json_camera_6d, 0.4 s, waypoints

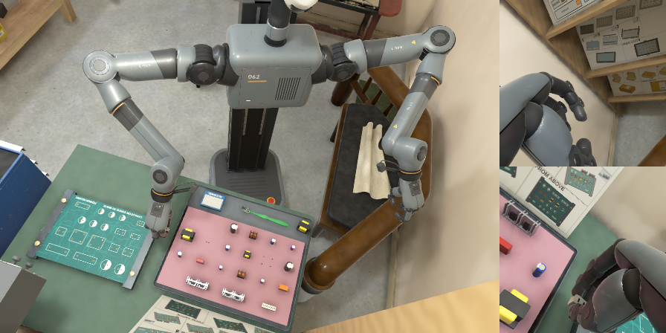R -274 202 1086, -9 49 87, -28 83 -49, 7, tips 17 33 123, 24 57 124, 6 56 124, -14 42 56. L 477 141 1096, -8 50 86, -36 -82 44, 11, tips 17 -28 107, 26 -65 109, 6 -44 75, -13 -40 66. Base. Camera 1164, 8 -49 -87
{"right": {"position": [-0.274, 0.202, 1.086], "rotation": [0.957, 0.283, -0.065, -0.277, 0.826, -0.491], "gripper": 0.007, "thumb": [0.017, 0.033, 0.123], "index": [0.024, 0.057, 0.124], "middle": [0.006, 0.056, 0.124], "ring": [-0.014, 0.042, 0.056]}, "left": {"position": [0.477, 0.141, 1.096], "rotation": [-0.930, 0.272, -0.248, -0.358, -0.823, 0.440], "gripper": 0.011, "thumb": [0.017, -0.028, 0.107], "index": [0.026, -0.065, 0.109], "middle": [0.006, -0.044, 0.075], "ring": [-0.013, -0.040, 0.066]}, "base": [0.000, 0.000, 0.000]}

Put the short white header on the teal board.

{"right": {"position": [-0.358, 0.178, 1.106], "rotation": [0.959, 0.277, -0.061, -0.271, 0.832, -0.485], "gripper": 0.000, "thumb": [0.019, 0.047, 0.119], "index": [0.023, 0.050, 0.122], "middle": [0.006, 0.049, 0.122], "ring": [-0.013, 0.043, 0.056]}, "left": {"position": [0.477, 0.141, 1.096], "rotation": [-0.930, 0.273, -0.247, -0.359, -0.823, 0.440], "gripper": 0.011, "thumb": [0.017, -0.028, 0.108], "index": [0.026, -0.066, 0.109], "middle": [0.006, -0.044, 0.075], "ring": [-0.013, -0.040, 0.066]}, "base": [0.000, 0.000, 0.000]}
